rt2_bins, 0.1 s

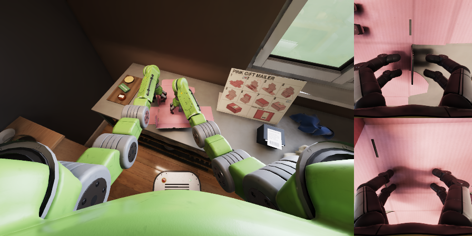R 576 -18 17, 1 0 -100, -3 100 0, 80, tips 19 -48 146, 18 48 146, -18 49 146, -18 -48 147. L 653 145 40, 0 0 -100, -2 100 0, 46, tips 18 31 131, 18 -31 131, -18 -31 131, -18 31 131. Base. Head 0 60. Camera 91 -1 745, 50 0 -87, 0 -100 0

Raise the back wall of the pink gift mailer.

0 128 128 128 128 128 128 84 128 128 128 128 128 128 128 128 128 128 128 128 128 128 128 128 128 128 155 128 132 131 128 130 129 128 130 129 128 126 129 128 128 128 128 128
